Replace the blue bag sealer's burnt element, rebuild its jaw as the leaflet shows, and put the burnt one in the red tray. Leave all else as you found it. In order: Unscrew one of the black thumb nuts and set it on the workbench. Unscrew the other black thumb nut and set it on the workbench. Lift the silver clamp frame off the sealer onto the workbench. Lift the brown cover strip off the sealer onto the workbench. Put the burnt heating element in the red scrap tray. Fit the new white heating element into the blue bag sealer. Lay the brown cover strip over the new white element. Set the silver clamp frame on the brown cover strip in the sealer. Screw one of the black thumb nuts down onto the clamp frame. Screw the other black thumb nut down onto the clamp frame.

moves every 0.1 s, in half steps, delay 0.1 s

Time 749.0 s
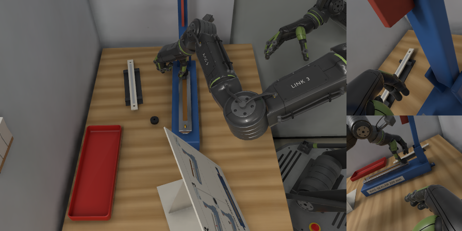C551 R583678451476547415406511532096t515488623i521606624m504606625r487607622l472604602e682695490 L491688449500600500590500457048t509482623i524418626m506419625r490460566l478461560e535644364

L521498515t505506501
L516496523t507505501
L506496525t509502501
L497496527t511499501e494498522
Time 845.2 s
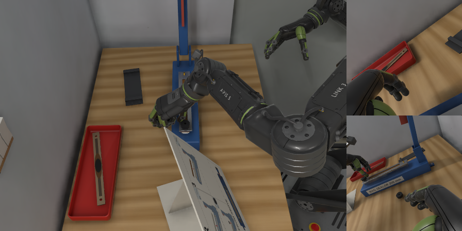C551 R583678452476547415406511533096t515488623i521606624m504606625r487607622l472604602e682695490 L490688396500600500600500507045t521478624i524418625m506418625r490460566l478461560e551624331

L519500481t495511500
L510500476t492509500
L501500474t491505499
L491498477t489500500
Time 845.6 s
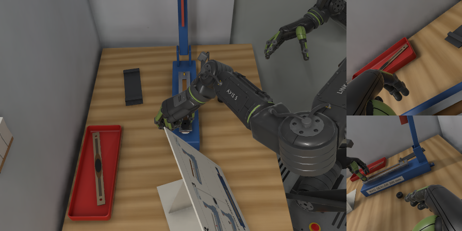C551 R583678452476547415406511532096t515488623i521606624m504606625r487607622l472604602e682695490 L493688393500600501600500507059t524493624i524418625m506418625r490460566l478461560e553620329

L484498485t490495500
L480498492t492491500
L478498504t496489500
L481498514t499488500
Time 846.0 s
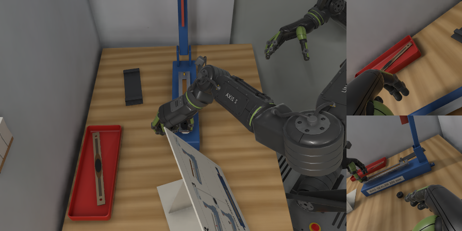C551 R583678451476547415406511532096t515488623i521606624m504606625r487607622l472604602e682695490 L491688389501600500600499507064t511497624i524418625m506418625r490460566l478461560e554618328

L486498522500508500500t503488500
L495496534501520502500t507490500
L504496536501528502500t510493501
L515498538501532502500t512497501
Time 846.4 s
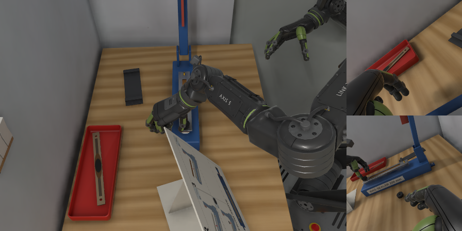C551 R583678451476547415406511532096t515488623i521606624m504606625r487607622l472604602e682695490 L487688392500600500600500500052t505485623i524418625m506418625r490460566l478461560e552622329

L525500531500534500500t512502502
L532502524502534499500t513507502
L535504511502532499500t510512502
L530502498500532500500t505515501
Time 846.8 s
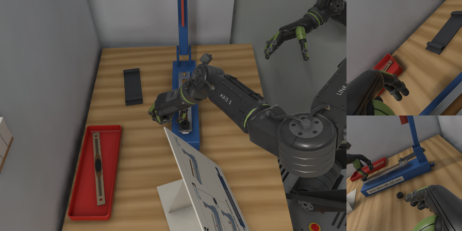C551 R583678452476547415406511533096t515488623i521606624m504606625r487607622l472604602e682695490 L490688398500600500597500476041t517475623i524418625m506418625r490460566l478461560e553620329

L519500486500526500500t500513500
L510500480500516500500t496510500
L506494481t493507500
L509486486t492504500
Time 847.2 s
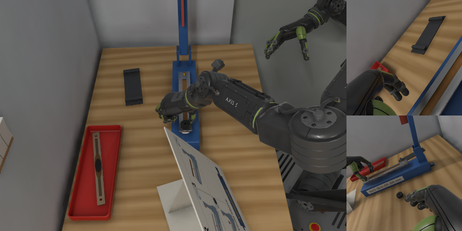C551 R583678452476547415406511532096t515488623i521606624m504606625r487607622l472604602e682695490 L494688397500600501591500459056t525490624i524418625m506418625r490460566l478461560e555613327

L520480490t492499500
L529478489t495497500
L527482490t498495500
hold
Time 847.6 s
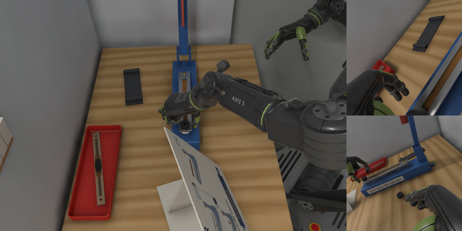C551 R583678451476547415406511532096t515488623i521606624m504606625r487607622l472604602e682695490 L497685394500600500591500458059t515493624i524418625m506418625r490460566l478461560e559606325

L504498499t500497500
Lt500498500
hold
hold
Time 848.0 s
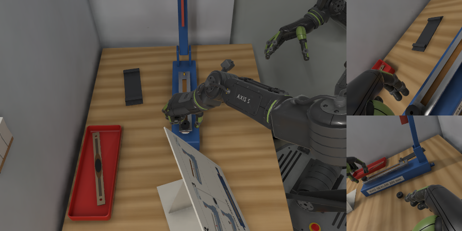C551 R583678452476547415406511532096t515488623i521606624m504606625r487607622l472604602e682695490 L499684393500600500591500458055t515489624i524418625m506418625r490460566l478461560e560604324

L499506498500486500500
L495514496499470498500
L491518494499462498500
L485516496498460501500
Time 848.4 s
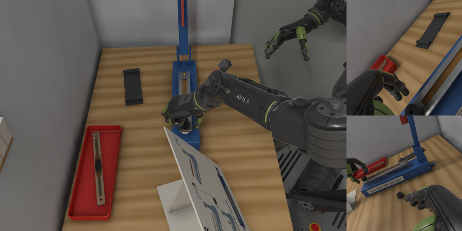C551 R583678452476547415406511532096t515488623i521606624m504606625r487607622l472604602e682695490 L498686392501600500595499468054t515488624i524418625m506418625r490460566l478461560e559607325

L482508499498460501500
L479500498498462501500
L477498492500464500500
L477498485500466500500
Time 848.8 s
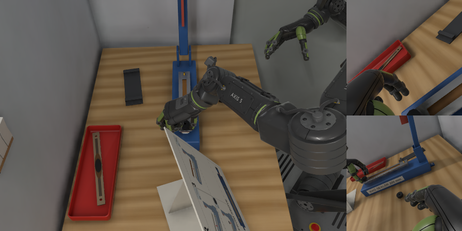C551 R583678452476547415406511532096t515488623i521606624m504606625r487607622l472604602e682695490 L494689391501600500600499497055t515489624i524418625m506418625r490460566l478461560e555615327

L475496486498468501500t501495500
L474496494498468501500t502491500
L475496503500468503500t503487500
L480496510500468503500t506483501
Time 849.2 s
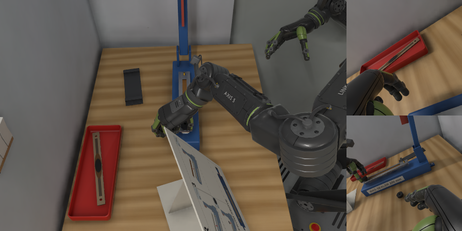C551 R583678451476547415406511532096t515488623i521606624m504606625r487607622l472604602e682695490 L491689389501600500598499522066t510499624i524418625m506418625r490460566l478461560e552622330

L486494518500466503500t511480501
L491492521500468503500t515478501
L488486524501480502500t521476501
L484476526501488502500t527476501
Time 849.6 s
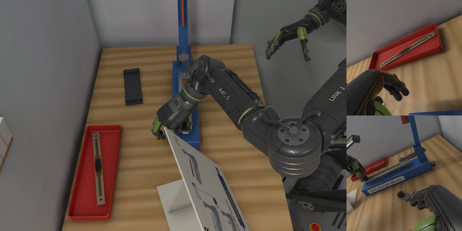C551 R584678451476548415406511532096t515488623i521606624m504606625r487607622l472604602e681695490 L490689389501600499590499543064t498497622i524418625m506418625r490460566l478461560e549630334

L495470524502484503500t532475500
L514476522502474503500t535475500
L522480521502468503500t537480498
L524482522504466502500t537485498
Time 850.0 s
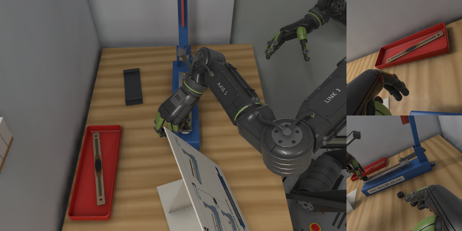C551 R583678451476548415406511532096t515488623i521606624m504606625r487607622l472604602e682695491 L492686390501600498585500553050t499483622i524418625m506418625r490460566l478461560e547633337

L526484526505468504500t535491498
L532494517500470500500t510504500
L522498504499480498500t488515503
Lt482516504
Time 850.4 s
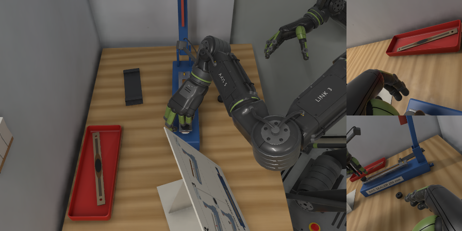C551 R583678453476547415406511533096t515488623i521606624m504606625r487607622l472604602e682695491 L498684394499600500571501570037t534470621i524418625m506418625r490460566l478461560e545637341

Lt486512502
hold
hold
Lt499501500
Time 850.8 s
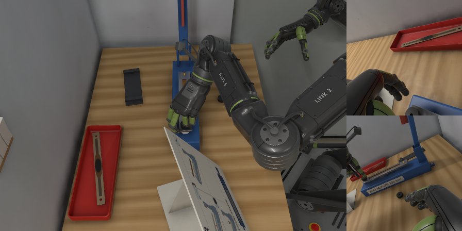C551 R583678451476547415406511532096t515488623i521606624m504606625r487607622l472604602e682695490 L499684393500600500568500573053t516487625i524418625m506418625r490460566l478461560e545638341

L502498503
hold
hold
hold
